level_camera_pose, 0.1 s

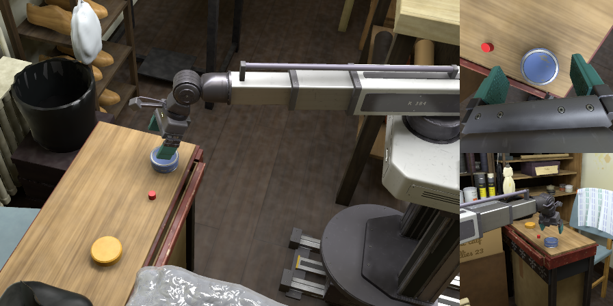R -124 964 898, -38 92 -12, -30 0 95, 94. Base. Camera 1796, 5 74 67, 100 -6 0
R469741474462592488470500595094 B500500500

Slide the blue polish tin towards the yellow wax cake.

R469747474461591488470500595094
